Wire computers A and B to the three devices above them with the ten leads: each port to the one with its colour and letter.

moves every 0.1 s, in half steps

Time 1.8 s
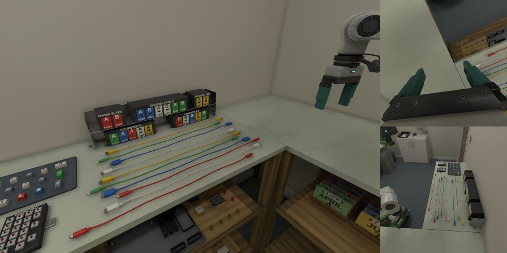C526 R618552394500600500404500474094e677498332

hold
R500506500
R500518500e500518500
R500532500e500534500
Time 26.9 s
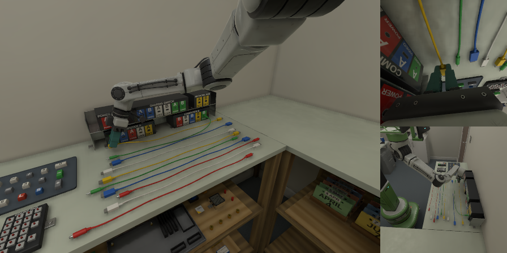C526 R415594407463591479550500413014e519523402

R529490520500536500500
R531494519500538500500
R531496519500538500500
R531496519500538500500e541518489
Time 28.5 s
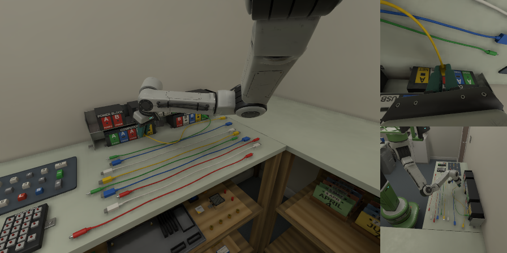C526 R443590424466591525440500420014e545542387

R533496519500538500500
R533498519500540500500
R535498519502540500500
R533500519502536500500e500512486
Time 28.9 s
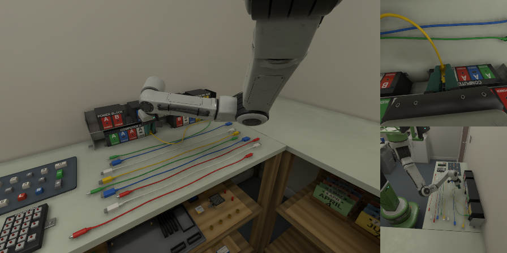C526 R451590428475590534419500441014e546547382

R516516524500526500500
R501532530500514500500
R490528528500506500500
R489516520
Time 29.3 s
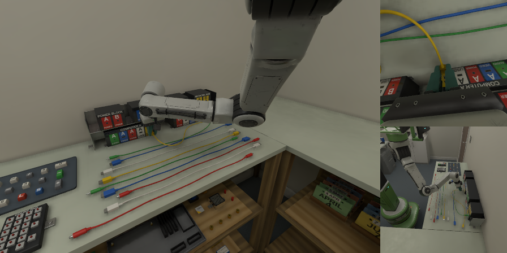C526 R451594433478591536414500449014e543548381

R494506511
R497502505
R498498502
hold
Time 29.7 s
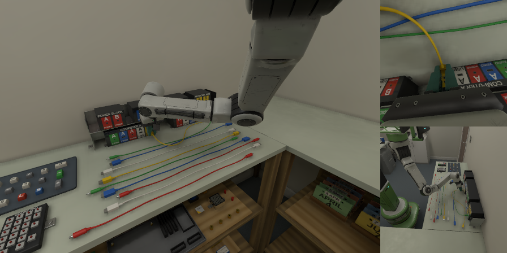C526 R450595435478591536414500449014e542547382

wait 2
R500500502
R497500505
R495498507
R493498509
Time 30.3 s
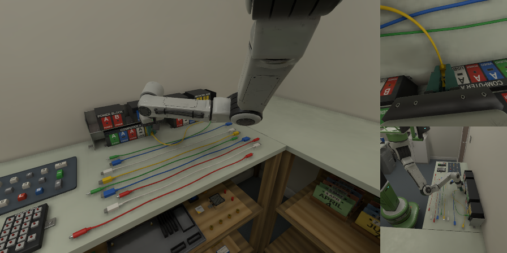C526 R449595436478591536414500449014e541547383

R494498511
R494500511
R495500509
R493498509
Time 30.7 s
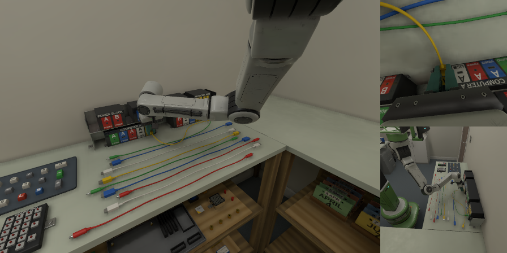C526 R448595438479591536414500449014e540546384

R492500513
R492500513
R490500516
R489500520
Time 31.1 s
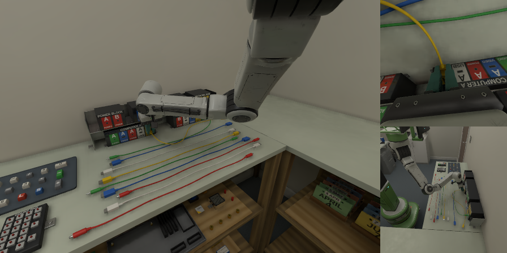C526 R448595439479591535414500449014e538545385

R487500522
R489500520
R500500500500500500500
R500500502502500502500
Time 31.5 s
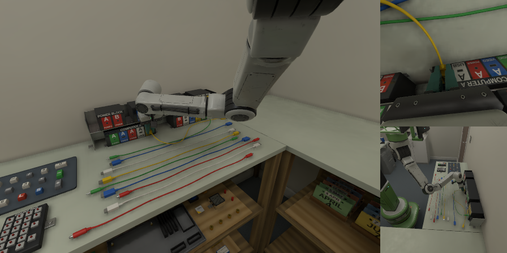C526 R447595440480591535414500449014e537545386

hold
R498500502
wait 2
R500500500502500502510
hold
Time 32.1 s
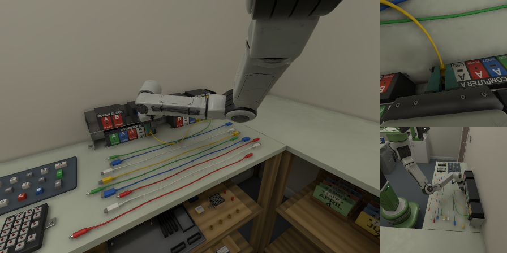C526 R447595440479591536414500449014e538545385

hold
R502500498
R502500498
hold
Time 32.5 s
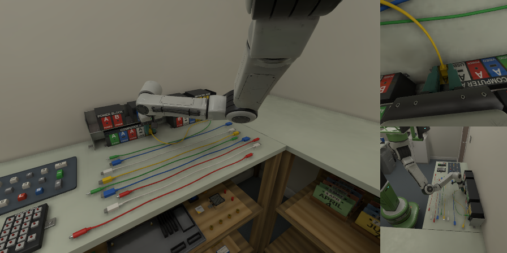C526 R448595439479591536414500449024e538545385

hold
hold
R506478487
R512458474500496500500
R508456462500486500500
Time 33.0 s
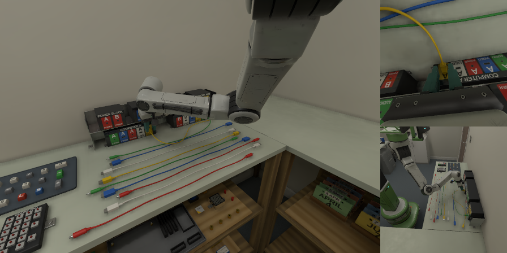C526 R449590436478591536415500447024e540546384

R495470458500472500506e525492504
R487484459500466500500e522488509
R484494464500464500500
R480498465500462500500
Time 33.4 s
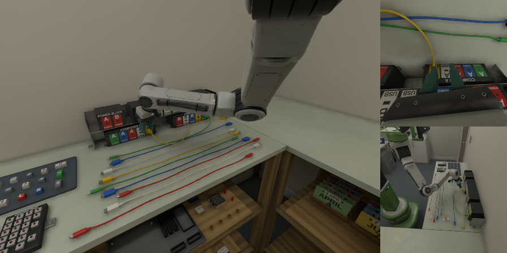C526 R446587427469590530431500428030e545544385

R480500465500462500500
R480500465500462500500
R482498466500462500500
R482498466500462500500e505480519
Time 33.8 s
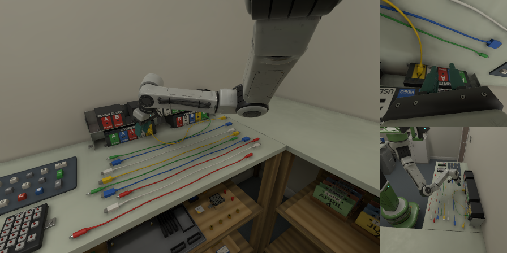C526 R442587420463590520453501411030e546542387

R482500464500464500500e503478520
R482498464500464500500
R482498464498462500500
R482498464498462500500
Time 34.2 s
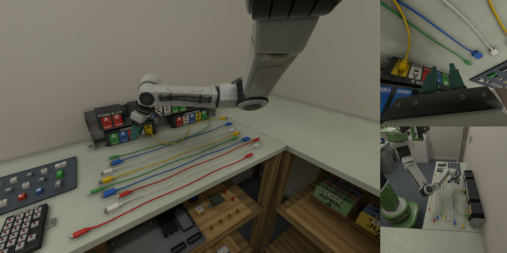C526 R438587413458591509479500402030e547537391

R482498464500462500500
R484498464500462500500
R484498464500462500500
R484498464500464500500
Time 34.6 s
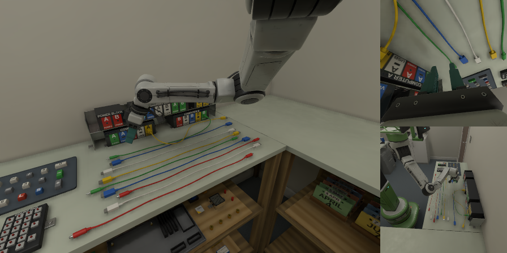C526 R435586405458591497507501400030e545533394

R484500464500464500500
R484500466500462500500
R484498464500462500500e477472522
R484498464498462500500
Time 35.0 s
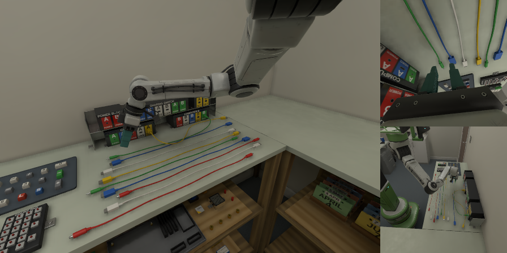C526 R431586397460591486534501406030e541529398

R486500464498464500500
R485502470500470500500
R482508475500478500500
R481512483500488500500
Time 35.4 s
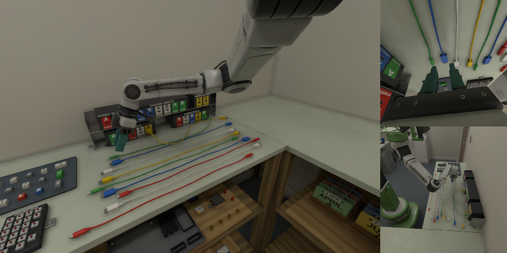C526 R428588391464591478552500415030e535526401

R484514488
R491510495
R496506499
hold
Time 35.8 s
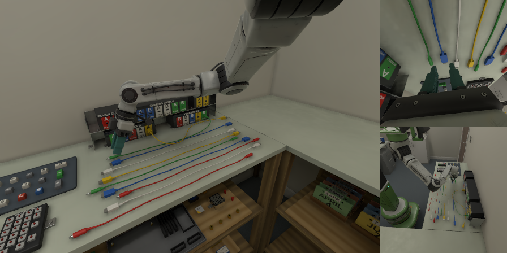C526 R426589390464591478553500415030e532527400

hold
hold
R499518496500498500500
R497536492
R495546493500498498500
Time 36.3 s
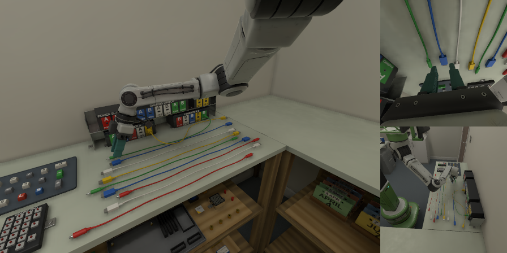C526 R426592390464591477554500416030e532529399

R495542495500498500500
R495532497
R498520498
R500508498
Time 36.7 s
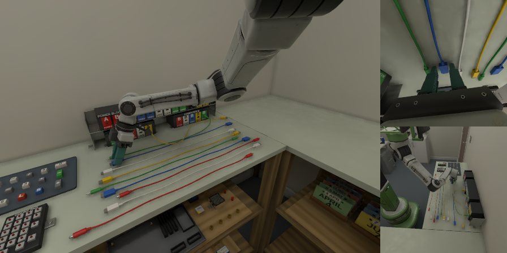C526 R424600389464591477554500416030e530532397

hold
R500500500
R500500500500500500470
hold
hold
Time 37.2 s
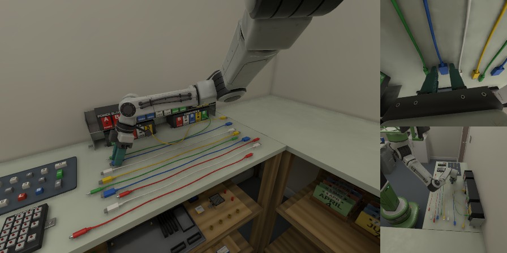C526 R424601389464591477554500416030e530532397

hold
hold
hold
hold
hold
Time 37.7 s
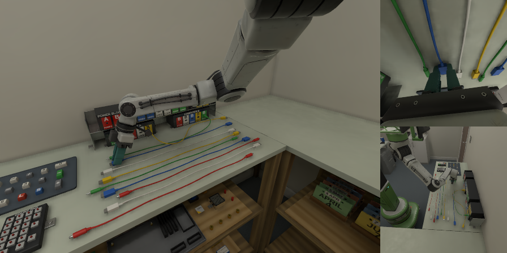C526 R424601389464591477554500416019e530532397

R500472500e502484512
R500448502500504500500e507476517
R500454510500518500500
R499476518500532500500
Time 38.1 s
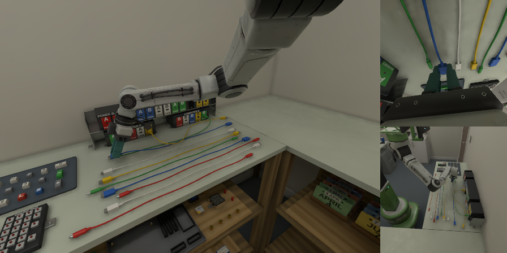C526 R424593390463591480547500412019e531529399

R500488522500538500500
R500494522500538500500
R502496522500538500500
R501496520500538500500
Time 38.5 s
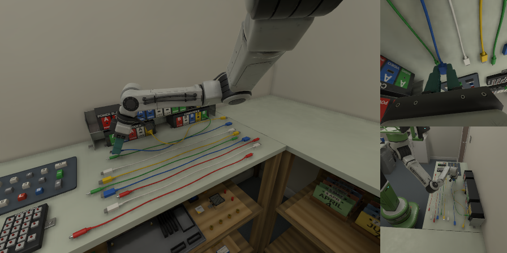C526 R424592395459591491520500402019e534534395

R500496522502538500500
R500498522502538500500
R502496522500538500500e501520484
R502496522500540500500e499518484
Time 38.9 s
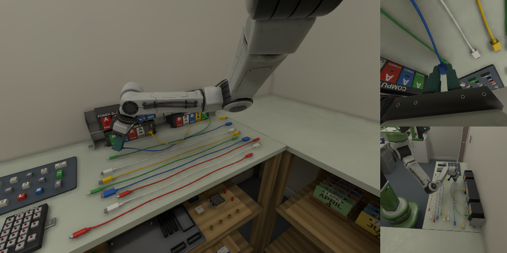C526 R425591400458591503492500400019e535539391

R502496522500540500500
R502496522500538500500
R503496522500538500500
R503496522502538500500
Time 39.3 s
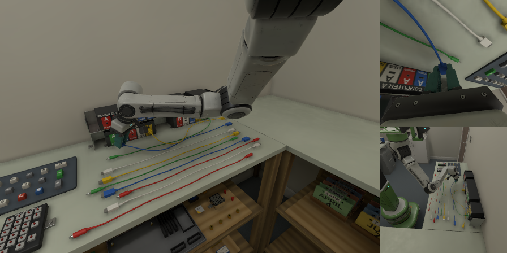C526 R425590404461591515464500407019e533543387

R503496520502538500500
R503496522500538500500
R503496522500538500500e484510490
R503496522500538500500
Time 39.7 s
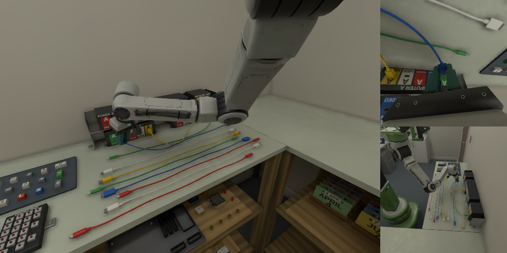C526 R426590409467591526439500421019e530546384

R503496520500538500500
R503496520500538500500
R505496521502538500500
R503500522502536500500
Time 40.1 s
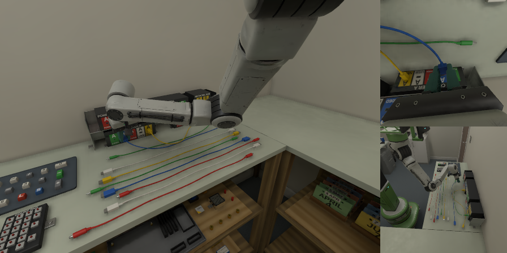C526 R427589414475591534419500441019e525548382

R496516527500526500500e478498500
R489532532500516500500e479492505
R486528529
R487514520
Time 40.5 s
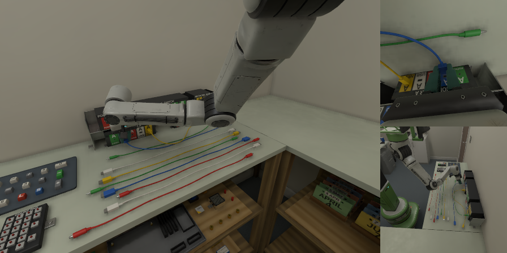C526 R424594420479591537414500450019e520547382

R492504511
R497502505
hold
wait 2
R500498500
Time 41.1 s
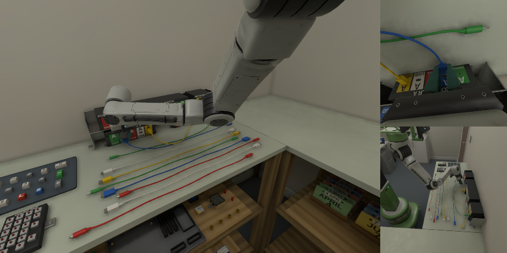C526 R424595421479591537414500449019e519547382

R499498504
R497500507
R495500509
R496498511
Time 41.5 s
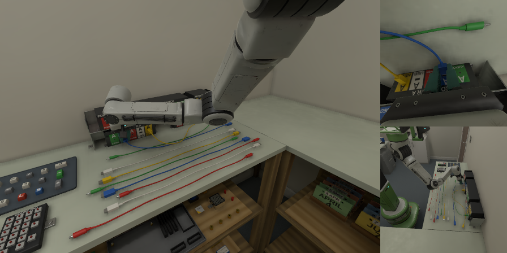C526 R423595422479591537414500449019e519546383

R496498511
R493498509
R494498511
R492498513
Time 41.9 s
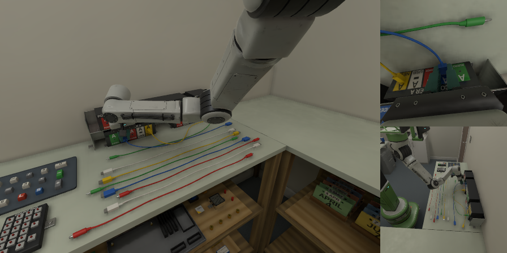C526 R422595423479591536414500449019e517545384

R493498517
R491498520
R491498520
R491498520
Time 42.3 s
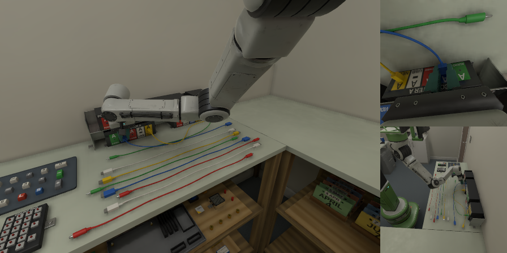C526 R421595424480592535414500449019e516544385

R491498520505500503500
R500500502502500502500
hold
hold
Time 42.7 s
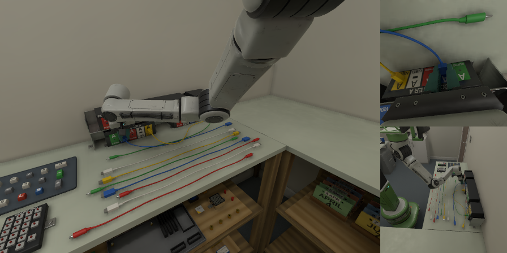C526 R421595424480591535414500449019e516545384

hold
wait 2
R500500502505500503510
R502500502
hold
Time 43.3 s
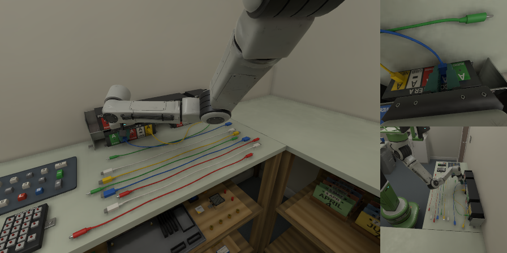C526 R421595424478591537414500449019e517545384

R502498500
hold
hold
hold
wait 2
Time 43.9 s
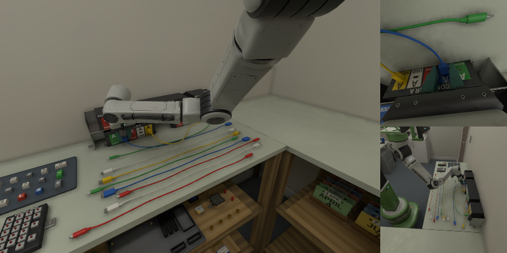C526 R422595424478590537414500449029e517545383

hold
hold
R500500498
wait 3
R508478489
R521458478500504500500
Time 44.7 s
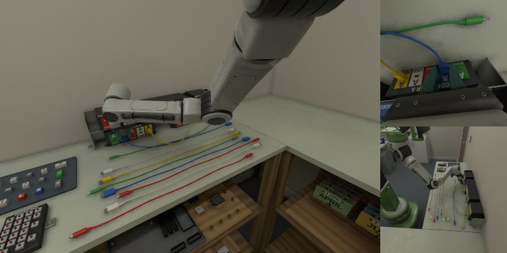C526 R422593423478590537414500449029e518546383

R550456486500514500500e536512494
R579470502500526500497e548518486
R593486513500534500500
R596496519500538498500
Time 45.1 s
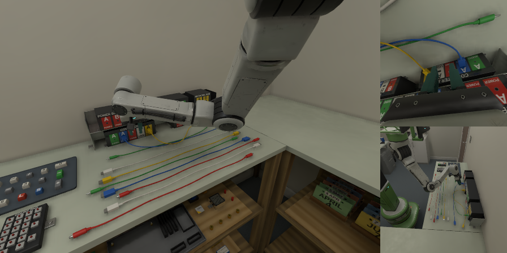C526 R439586423485590540406499467029e527550380

R599500523500538498500e544524469
R599500525500538498500e544522471
R599500525500538500500e540520469
R599500525500538500500e537520468
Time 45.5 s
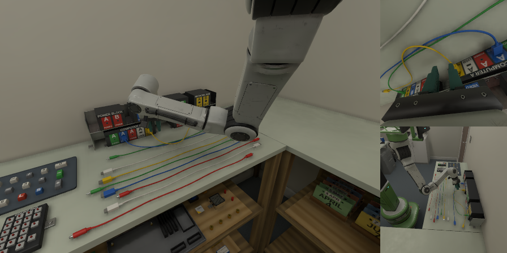C526 R460586428497590543400499494026e536555373

R601500522500538498500e533518466
R599502523498538498500e527516469
R597500523500538500500e526512472
R599500523500538500500e524510472
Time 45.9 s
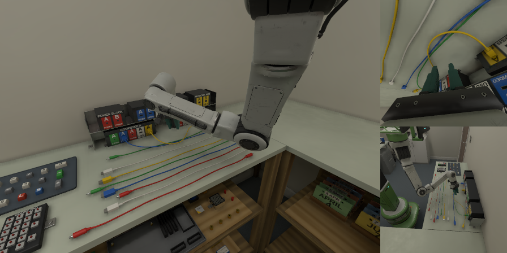C526 R481586433509590542402499522026e543558366

R599498521500538498500e521508476
R597500521500538498500e519508481
R597500521500538498500e520506483
R599498521500538500500e518504485
